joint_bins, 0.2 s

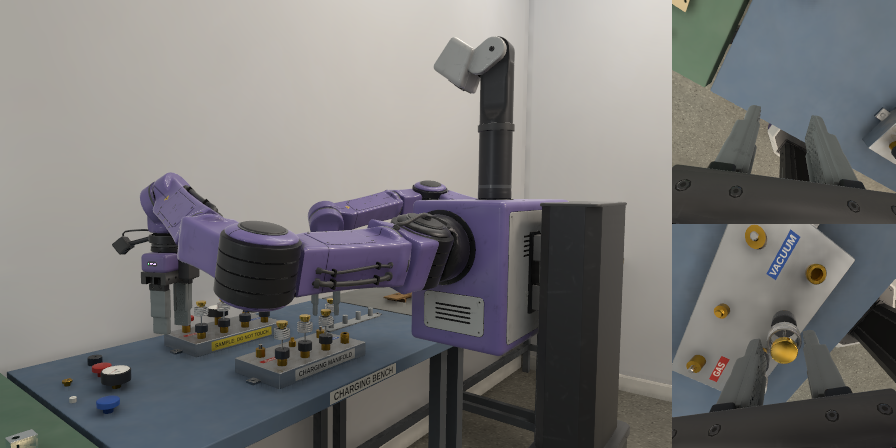R joints 106 11 78 94 75 97 98, 435 49 130, 0 0 -100, -73 -68 0, 38. L joints 110 90 83 108 -41 -127 -94, 421 456 182, 0 -1 -100, 38 -92 1, 45. Torso joints 749. Base. Camera -340 908 405, 65 -75 -6, -76 -65 0

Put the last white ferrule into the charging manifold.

130 129 129 128 129 130 127 104 128 128 128 128 128 128 128 123 128 128 128 128
